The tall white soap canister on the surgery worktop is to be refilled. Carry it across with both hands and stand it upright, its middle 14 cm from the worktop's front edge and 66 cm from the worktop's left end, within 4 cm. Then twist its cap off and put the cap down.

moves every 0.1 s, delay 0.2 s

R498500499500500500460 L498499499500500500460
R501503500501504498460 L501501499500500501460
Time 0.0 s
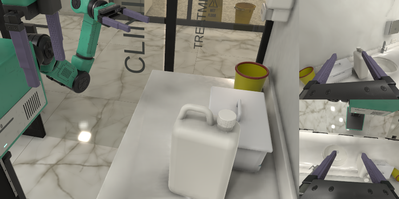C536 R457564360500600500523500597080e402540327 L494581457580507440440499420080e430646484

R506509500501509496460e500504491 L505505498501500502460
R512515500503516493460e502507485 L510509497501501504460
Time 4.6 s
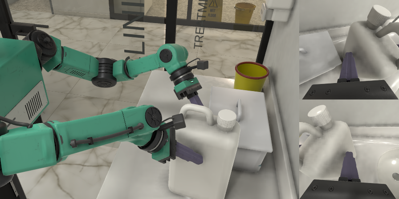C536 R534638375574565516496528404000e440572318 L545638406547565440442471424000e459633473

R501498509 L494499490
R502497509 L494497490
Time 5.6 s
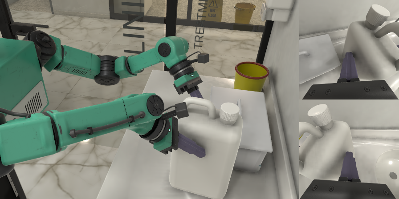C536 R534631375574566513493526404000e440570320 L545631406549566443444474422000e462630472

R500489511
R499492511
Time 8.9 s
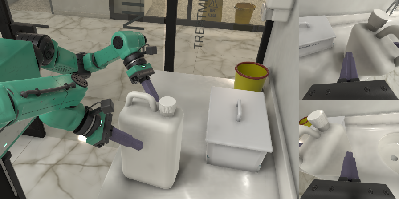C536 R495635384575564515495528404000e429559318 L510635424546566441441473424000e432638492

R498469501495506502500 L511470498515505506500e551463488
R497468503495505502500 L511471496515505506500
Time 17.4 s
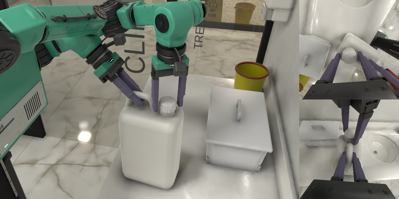C536 R497616407567570476466500406018e432549358 L513616401500600500404500473056e473577457

L499499499500500500460
L499499500500500500460
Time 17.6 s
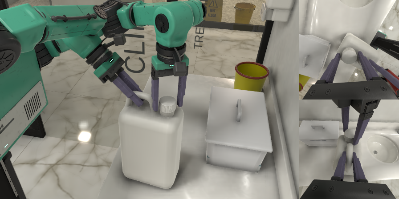C536 R497616407567570476466500406018e432549358 L513616401500600500404500472056e473577457

L499499500500497499490
L499499500500484499490
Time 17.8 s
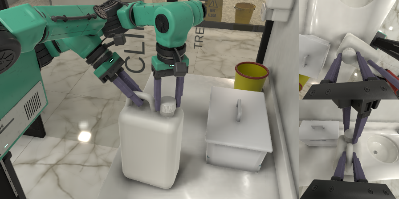C536 R497616407567570476466500406018e432549358 L513616401499600500404499472044e473577457

L499499500500468500490
L499499500500455500500
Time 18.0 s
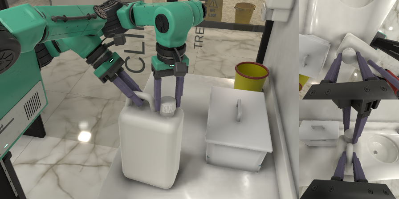C536 R497616407567570476466500406018e432549358 L513616401500600500404500471044e473577457

L499499500501448499500e498495499
L499499500501445500500
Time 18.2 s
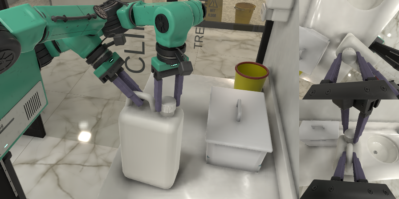C536 R497616407567570476466500406018e432549358 L513616401500600500413499451044e473577457

L499499500501444500500
L499499500501444500500
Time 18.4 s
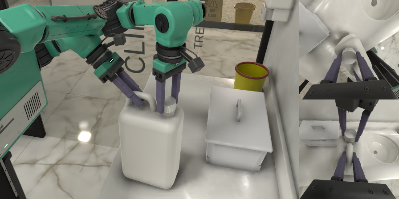C536 R497616407567570476466500406018e432549358 L513616401500600500437500422044e473576458

L499499500501445500500
L499499500501447500500
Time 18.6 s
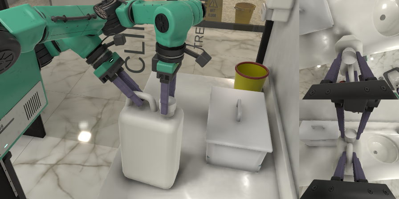C536 R497616407567570476466500406018e432549358 L513616401500600499484499401044e472575458

L499499500501453500500
L499499500501471500500
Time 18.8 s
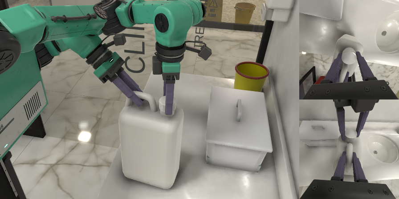C536 R497616407567570476466500406018e432549358 L513616401500600499514499401044e472575458

L499499500501489500500
hold
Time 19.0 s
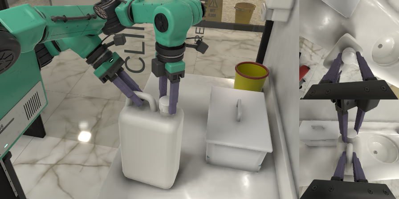C536 R497616407567570476466500406018e432549358 L513616401500600499548499412044e472574458

hold
L499499500501500500512
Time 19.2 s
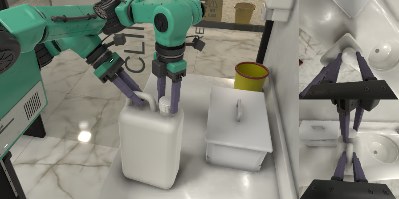C536 R497616407567570476466500406018e432549358 L513616401500600499556499417044e472574458

hold
hold
hold
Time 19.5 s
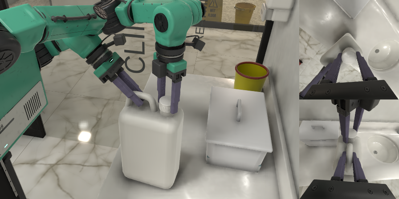C536 R497616407567570476466500406018e432549358 L513616401500600499556499417044e472574458

L498499499501503500500
L498499499500517500500
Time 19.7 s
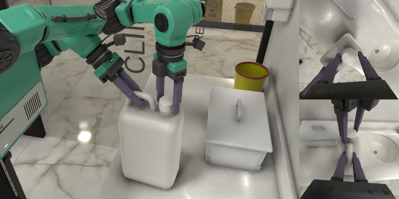C536 R497616407567570476466500406018e432549358 L513616401500600499557499418056e472574458

L498499499500533500500
L498499500500545500500
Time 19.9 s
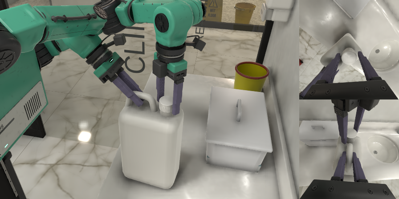C536 R497616407567570476466500406018e432549358 L513616401500600500555500417056e472574458

L498499499500552500500
L498500500500555500500
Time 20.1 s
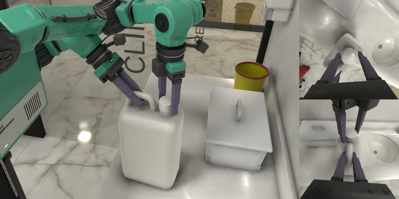C536 R497616407567570476466500406018e432549358 L513616401500600500535500406056e472575458

L498500499500556500500e500500499
L498499499500556500500
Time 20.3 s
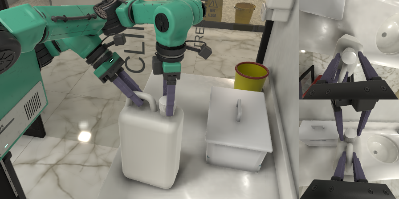C536 R497616407567570476466500406018e432549358 L513616401500600500488500401056e473575457

L498499499500555500500
L498499500500553500500
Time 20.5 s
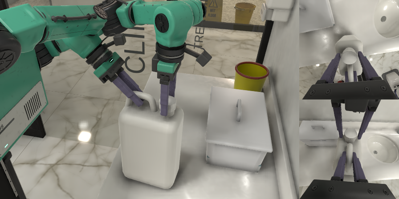C536 R497616407567570476466500406018e432549358 L513616401500600500458500409056e473575457

L499499500500547500500
L499499499500529500500
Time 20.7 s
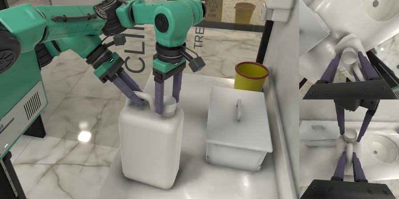C536 R497616407567570476466500406018e432549358 L513616401500600500425500433056e473575457

hold
hold
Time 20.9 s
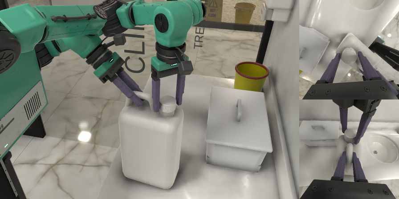C536 R497616407567570476466500406018e432549358 L513616401500600500405500469056e473576457

L498499500
L498499500500500500460
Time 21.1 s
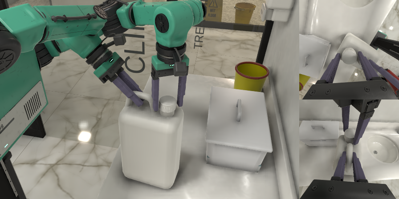C536 R497616407567570476466500406018e432549358 L513616401500600500404500473056e473576457

L498499500500500500460
L498499500500500500460
L499499500500500500490
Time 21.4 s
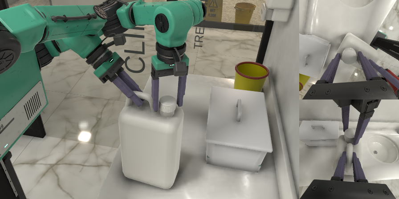C536 R497616407567570476466500406018e432549358 L513616401500600500404500472056e473576457

L499499500500497500490
L499499500500483500490
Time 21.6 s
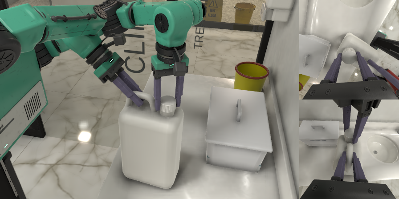C536 R497616407567570476466500406018e432549358 L513616401500600500404500473044e473576457

L499499500500468500500
L499499500500455500500
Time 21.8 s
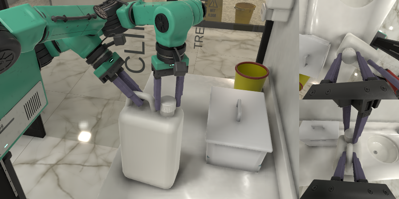C536 R497616407567570476466500406018e432549358 L513616401500600500404500471044e473576457

L499499500500448500500
L499499500500445500500
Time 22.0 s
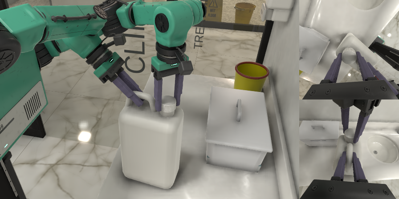C536 R497616407567570476466500406018e432549358 L513616401500600500413500451044e473576457

L499499500501444500500
L499499500501444500500
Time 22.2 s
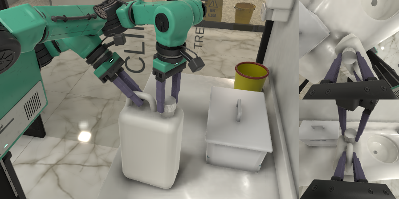C536 R497616407567570476466500406018e432549358 L513615401500600500438500422044e473576457

L498499499500445500500e498495500
L498499499500447499500
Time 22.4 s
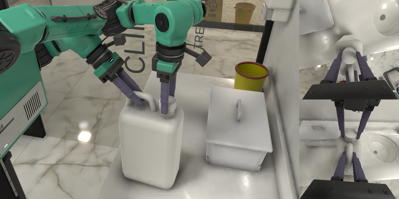C536 R497616407567570476466500406018e432549358 L513615401499600500484500401044e473575457

L498498500501453499500
L499497500501471500500
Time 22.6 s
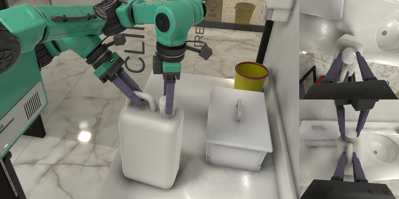C536 R497616407567570476466500406018e432549358 L513615401499600500514500401044e472574457

L499495499
hold
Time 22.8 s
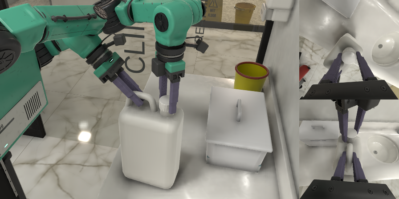C536 R497616407567570476466500406018e432549358 L513615401500600500548500412044e472574458

hold
L498499500
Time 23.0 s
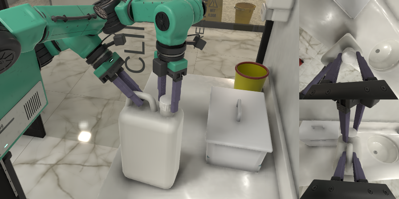C536 R497616407567570476466500406018e432549358 L513614401500600500556500417044e472573457

hold
hold
hold
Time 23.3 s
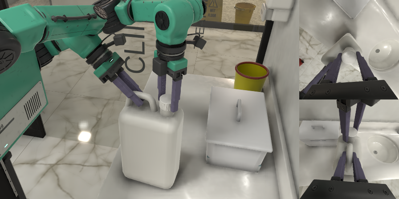C536 R497616407567570476466500406018e432549358 L513614401500600500556500417044e472573457

L498497499
L498494499
L498490500
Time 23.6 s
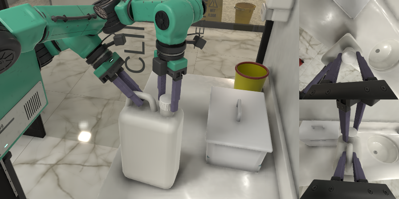C536 R497616407567570476466500406018e432549358 L513614401500600500556500417044e472573457

L498488500
L499484500
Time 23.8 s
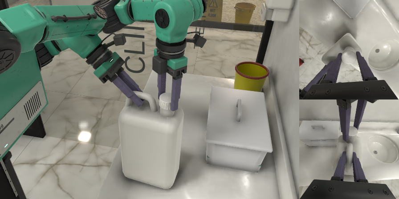C536 R497616407567570476466500406018e432549358 L513613401500600500556500417044e472573457

L499481503
L498482514
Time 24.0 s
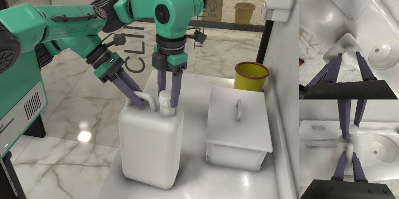C536 R497616407567570476466500406018e432549358 L513610401500600500556500417044e471572456

L498486528
L499494542
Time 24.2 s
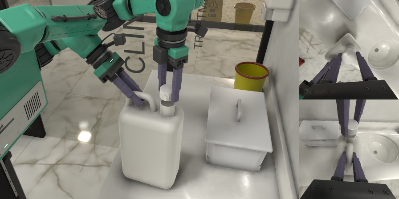C536 R497616407567570476466500406018e432549358 L513606402500600500556500417044e471570455

L499502551
L499506554
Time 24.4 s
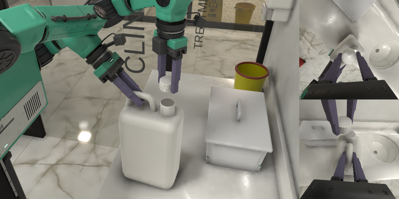C536 R497616407567570476466500406018e432549359 L513603410500600500556500417044e470569459

L499507554
L500511552
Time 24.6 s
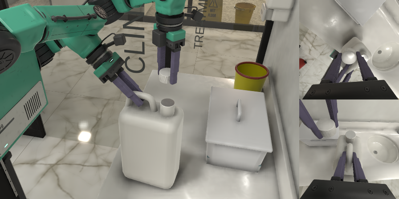C536 R497616407567570476466500406018e432549358 L513605421500600500556500417044e468571468

L499517550
L499526546
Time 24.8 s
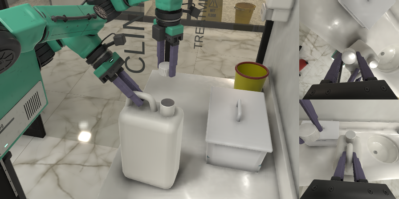C536 R497616407567570476466500406018e432549358 L514607435500600500556500417044e464575480

L499534540
L499542530
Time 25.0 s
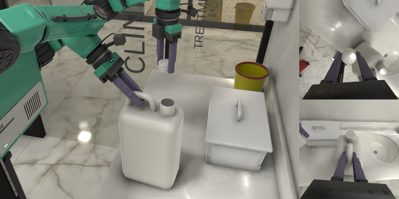C536 R497616407567570476466500406018e432549358 L513611443500600500556500417044e462576484

L499547522
L499550513e490515513
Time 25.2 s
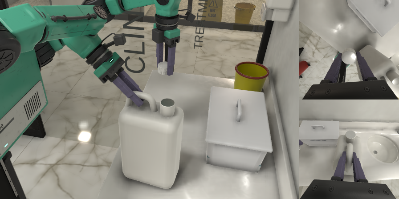C536 R497616407567570476466500406018e432549358 L514619452500600500556500417044e458581490

L499552506
L499553502
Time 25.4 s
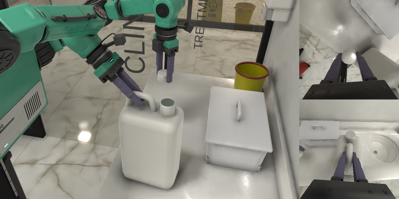C536 R497616407567570476466500406018e432549358 L514630456500600501556501417044e456585494

L498554500
L498553500
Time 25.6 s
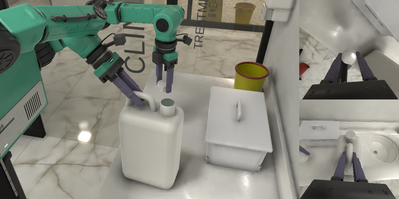C536 R497616407567570476466500406018e432549358 L514641457499600501556501417044e454588495

L498553499
L499553499
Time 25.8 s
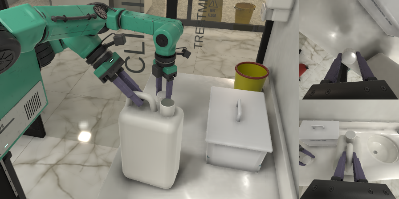C536 R497616407567570476466500406018e432549358 L514656457499600501556501417044e454592496

L499551499499499499500
L499544500e506508496
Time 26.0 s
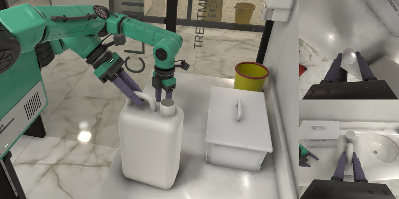C536 R497616407567570476466500406018e432549358 L513665457499600501556501417044e454594496

L499535500
L499525499
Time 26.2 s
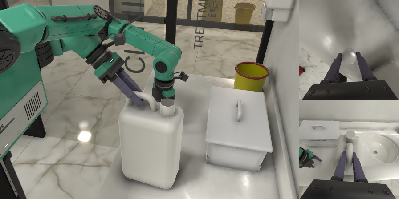C536 R497616407567570476466500406018e432549358 L513676457499600500556501417044e455597495

L499518499
L499511499
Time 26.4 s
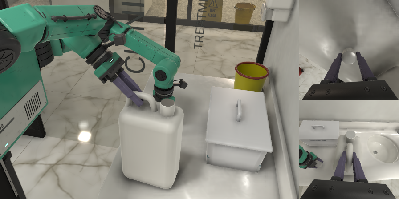C536 R497616407567570476466500406018e432549358 L514683457499600500556500417044e457598494

L499506500
hold
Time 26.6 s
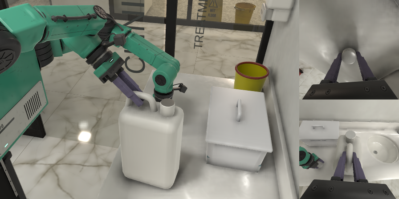C536 R497616407567570476466500406018e432549358 L514687457500600500556500417044e458600493

hold
R498500499500500499524 L498500499500500500521
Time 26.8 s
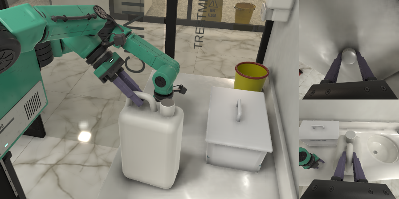C536 R497616407567570476466500406018e432549358 L514688457500600500556500417044e458600493

hold
hold
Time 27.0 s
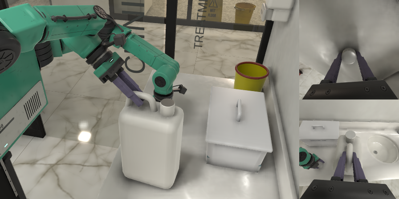C536 R497616407567570476466500406018e432549358 L514688457500600500556500417044e458600493

R498499499500500500500 L499499499
R499497499 L499497499
